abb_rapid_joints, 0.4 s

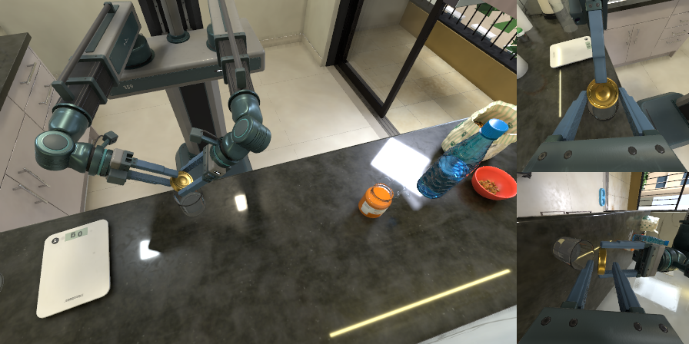R joints 13 62 62 55 -92 -1, 598 -96 168, 15 81 -57, 11 56 82, 36. L joints -5 77 111 50 -94 87, 604 -64 150, -14 -75 -65, -98 18 0, 59. Torso joints 665. Camera 997 30 704, -54 15 -83, 28 96 -1
T_ROB_R: MoveAbsJ [13.0,62.1,62.1,55.1,-92.0,-1.4], vmax, fine, tool0;
T_ROB_R: g_MoveTo 35.7;
T_ROB_L: MoveAbsJ [-5.4,77.1,111.1,49.7,-93.8,86.8], vmax, fine, tool0;
T_ROB_L: g_MoveTo 59.4;
Set_torso [665.4];

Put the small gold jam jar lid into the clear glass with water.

T_ROB_R: MoveAbsJ [12.0,61.3,61.3,54.0,-91.2,-1.4], vmax, fine, tool0;
T_ROB_L: MoveAbsJ [-5.4,77.1,111.1,49.8,-93.8,86.7], vmax, fine, tool0;
T_ROB_L: g_MoveTo 49.9;
